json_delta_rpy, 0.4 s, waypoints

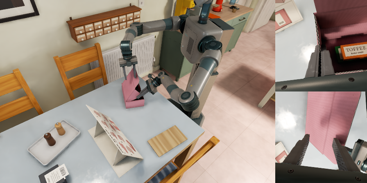R 628 114 263, -8 9 -99, -100 3 9, 60. L 585 194 118, 74 -3 -68, -4 -100 0, 2. Base. Camera 834 1105 1100, -19 -69 -70, -97 24 2

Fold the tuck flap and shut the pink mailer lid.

{"right": {"position": {"x": -21.6, "y": 0.0, "z": -22.4}, "rotation": {"roll": 0.0, "pitch": 0.1, "yaw": 0.2}}, "left": {"position": {"x": 0.3, "y": 0.7, "z": -1.7}, "rotation": {"roll": 0.1, "pitch": 0.4, "yaw": 0.0}, "grip": 0.00}}
